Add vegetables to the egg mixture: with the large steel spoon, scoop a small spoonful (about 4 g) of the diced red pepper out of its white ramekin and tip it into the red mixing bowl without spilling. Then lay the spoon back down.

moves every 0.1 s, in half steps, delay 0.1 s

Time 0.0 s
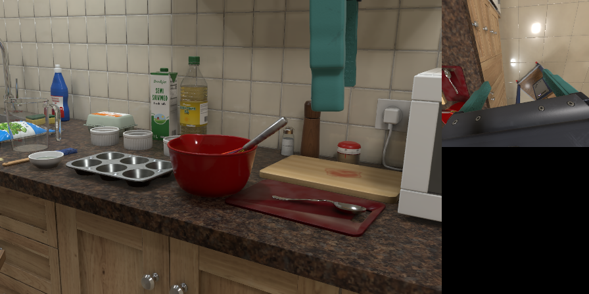C513 R524509336508600504466506406110e403411310

hold
R502504508
R505510522
R513522545500502500500
R519534571500504500500
R523546592500504500500
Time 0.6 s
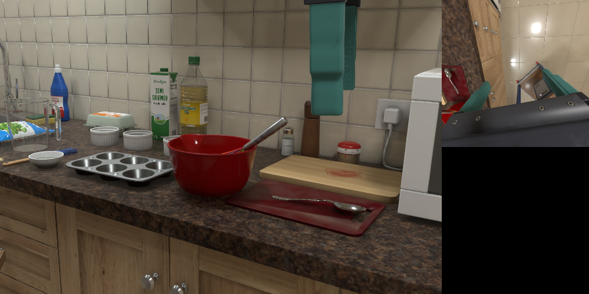C513 R525510339508600503465506406110e405412309

R526552606500506500500
R527556612499506503500
R529556616499506503460
R531558615499504503460
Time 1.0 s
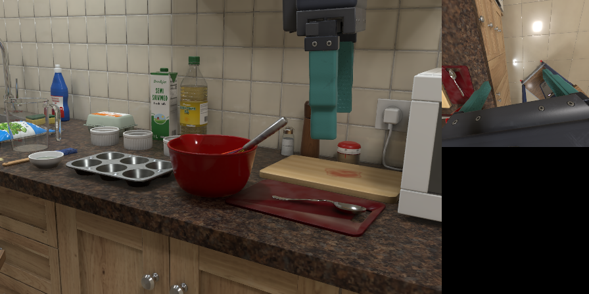C513 R529518356507600503462506408110e417415308

R529558616500504500460
R529558616500506500460
R529556616499506503460
R529556616499506503460
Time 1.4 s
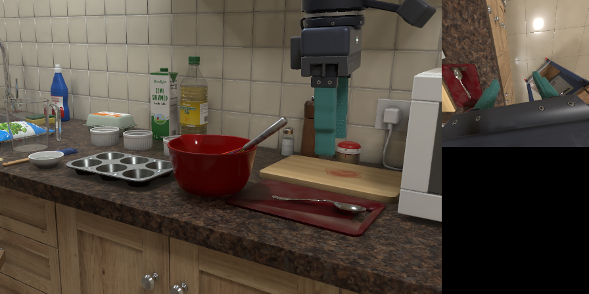C513 R534528375506600502460505409070e434420310

R529558616499506503475
R528558617
R529558616499506503500e597552551
R529556616e595556556
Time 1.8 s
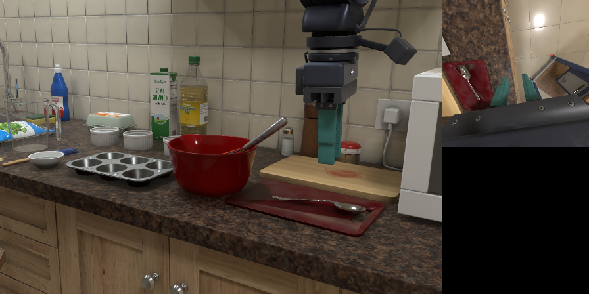C513 R539537394505600501456503410029e451427317

R528558614499506503500
R528556617499506503500
R529558616499506503500
R529556616
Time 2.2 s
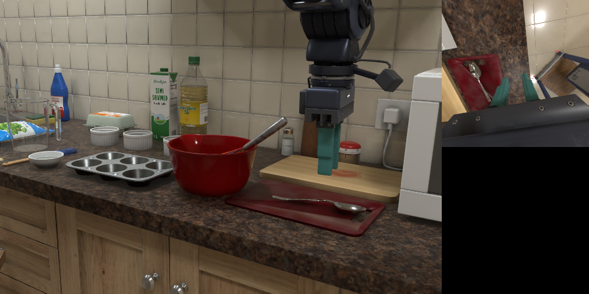C513 R544548416503600500453502412029e470439331

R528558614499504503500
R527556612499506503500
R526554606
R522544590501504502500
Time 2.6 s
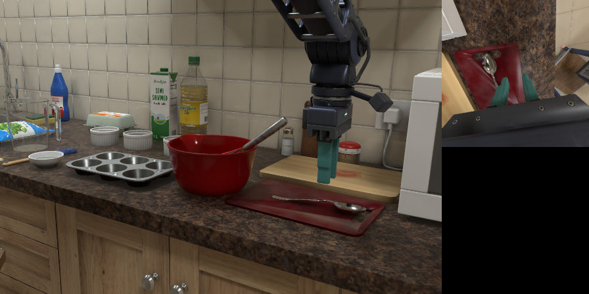C513 R548557433501600500451500413029e479447341

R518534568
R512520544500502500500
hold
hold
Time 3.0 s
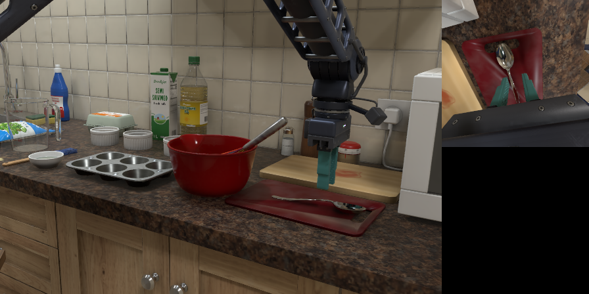C513 R552563446500600500449500414029e486456352

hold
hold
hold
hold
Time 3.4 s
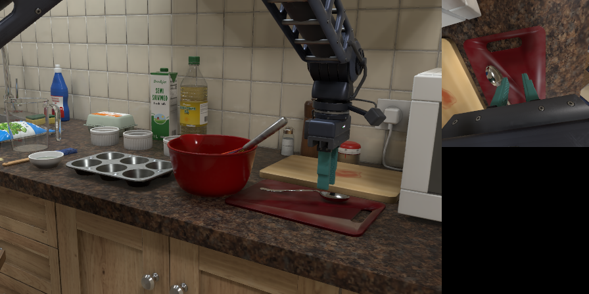C513 R552563447500600500449500414029e486456352

R500500513501502502500
R501500531502506504500
R500500556507508510500e524534524
R500500577510512515500e532550531
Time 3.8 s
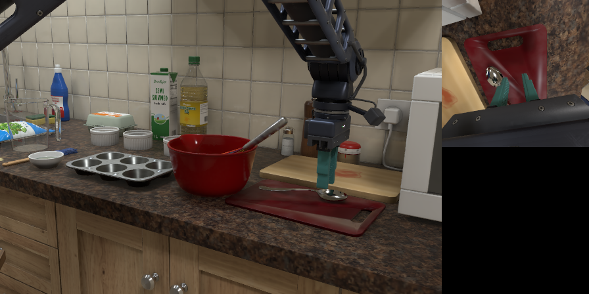C513 R552563448499600500448500415029e486457353

R501500588513512520500
R499498589516512521500
R500496572515510519500
R500496552512508514500
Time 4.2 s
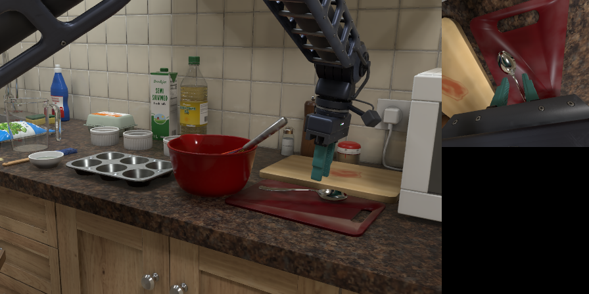C513 R552563462490599507443500418029e492466359

R500498530
R499498516
hold
hold
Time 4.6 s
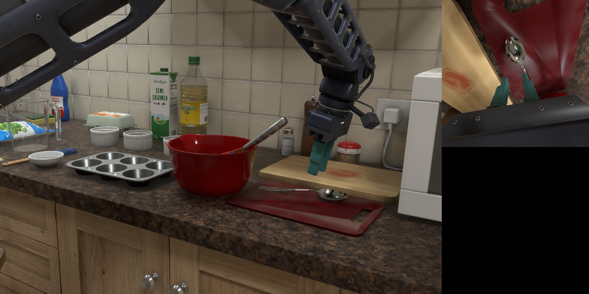C513 R552563469484598512440500420029e494470362

hold
R509500500496500497500
R522502502494500492500
R533502503487500484500
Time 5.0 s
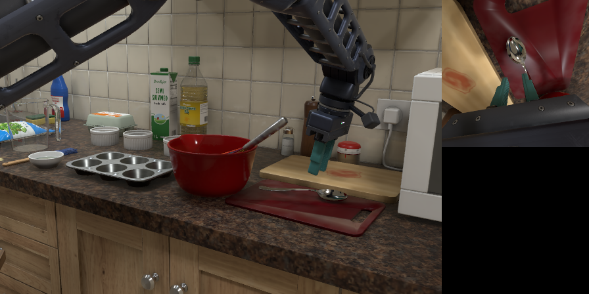C513 R553563469485598511440500420029e494470363

R539502502483500477500
R544500502478498471500
R549500499475498466500
R550498501474498464500
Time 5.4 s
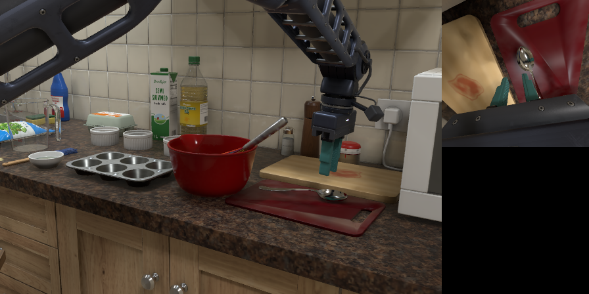C513 R560564469500600500440500420029e491469371

R552496500474498464500
R548494502475498466500
R544494502477498469500
R535494502482498474500
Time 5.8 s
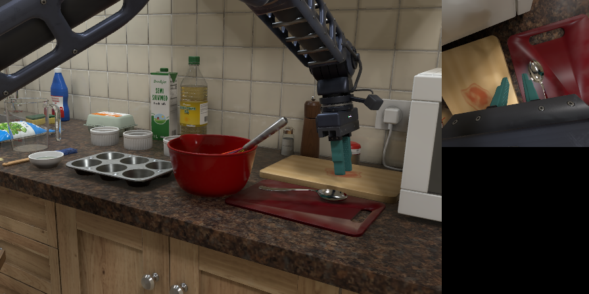C513 R568563469517598487441500419029e488468379

R525496500485498481500
R513498500
hold
hold
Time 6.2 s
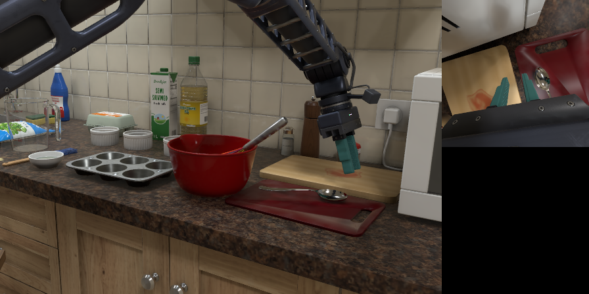C513 R572563469527594480442500419029e485468385

hold
R493502499505498502494
R485502497510496506500
R474502493517492511500
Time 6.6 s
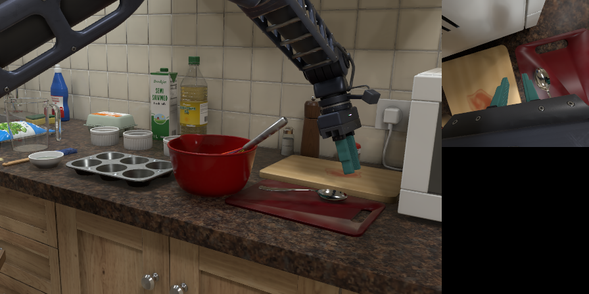C513 R571563469527595482443501418029e485467384

R466502491525488516500
R459502490529486521500e519482411
R453500488533484523500
R450500490535484527500
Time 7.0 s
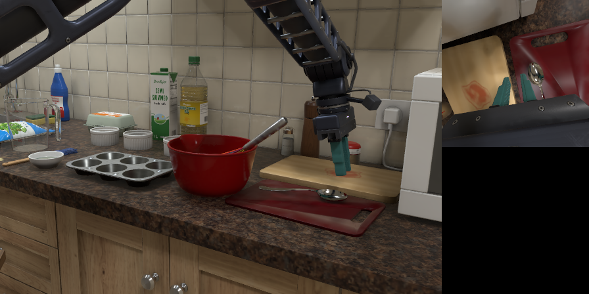C513 R566563468519598496447507415023e486464375

R447498489535482527500
R445498490534482530500
R443498491534482530500
R444496493531484529500
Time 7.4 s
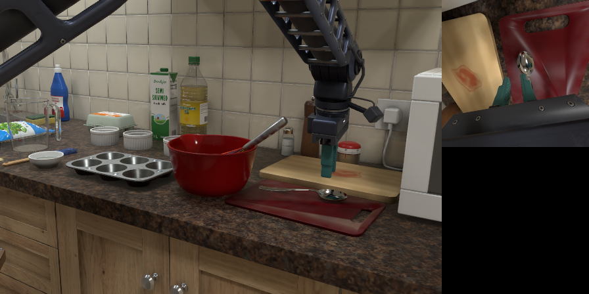C513 R557563466503599516455515412023e490464359

R445494495528484528500
R454496495523488522500
R464496496516490518500
R478496498510494511500
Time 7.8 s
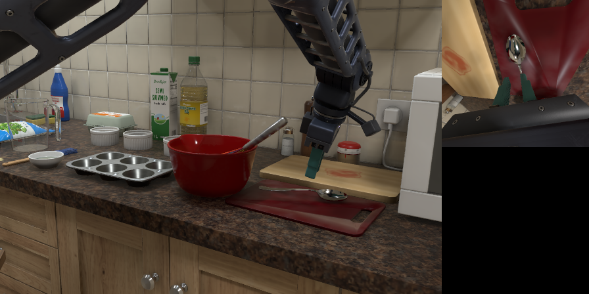C513 R548563465487594530459523412023e495468346

hold
hold
hold
R496514502498500501500
